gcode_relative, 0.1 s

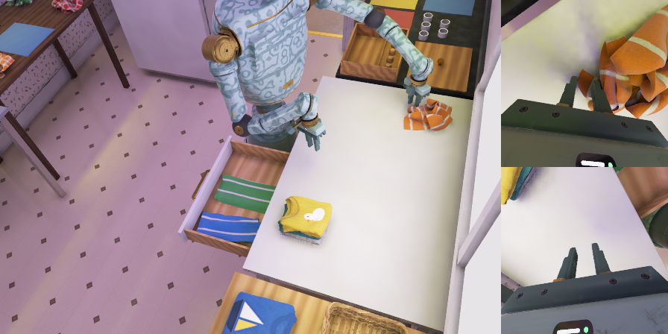R 419 -136 943, 17 -1 -98, -98 1 -17, 28. L 514 410 831, 3 -1 -100, 98 -21 4, 28. Base. Camera 1184 -958 2279, -51 34 -79, 67 74 -11

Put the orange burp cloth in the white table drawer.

T2 G91 G1 X-0.4 Y0.4 Z-3.7 A0.1 B-0.3 C0.0 S27.9
